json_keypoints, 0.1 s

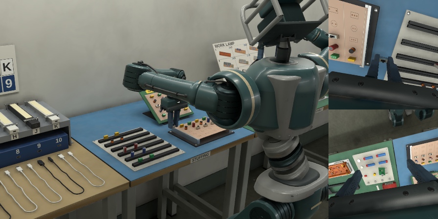R 311 -332 309, 0 0 -100, 0 100 0, 110. L 443 88 69, 0 1 -100, -1 100 1, 19. Base. Camera -688 1099 732, 71 -60 -37, -64 -77 3
{"right": {"points": [311.2, -332.2, 429.4, 311.2, -397.3, 309.4, 311.3, -267.3, 309.3]}, "left": {"points": [443.1, 86.6, 188.6, 443.0, 107.3, 68.8, 443.2, 68.2, 68.4]}, "base": [0.0, 0.0, 0.000]}

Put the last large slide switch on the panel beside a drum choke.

{"right": {"points": [311.2, -331.9, 429.3, 311.2, -396.9, 309.3, 311.2, -266.9, 309.3]}, "left": {"points": [432.5, 40.1, 185.6, 432.4, 59.3, 65.7, 432.6, 22.0, 65.5]}, "base": [-0.1, 0.1, 0.000]}
